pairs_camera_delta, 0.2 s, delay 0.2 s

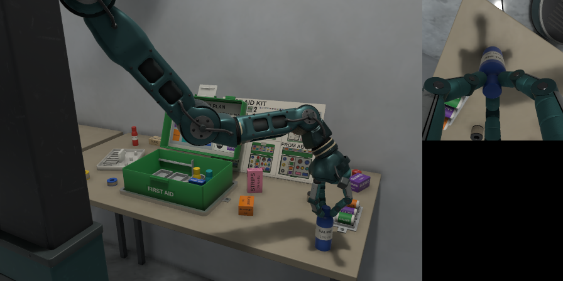R 293 177 920, 3 94 33, -88 -13 45, 17, tips 0 -17 152, 14 8 152, -15 9 152. Base. Camera 1391, -3 -94 -33

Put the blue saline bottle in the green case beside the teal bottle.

position x=+0 y=-5 z=-2 grip=-15 thumb thumb_x=+0 thumb_y=+13 thumb_z=-6 index index_x=-17 index_y=-9 index_z=-10 middle middle_x=+16 middle_y=-10 middle_z=-9 | base forward=+0 left=+0 turn_left=+0.0
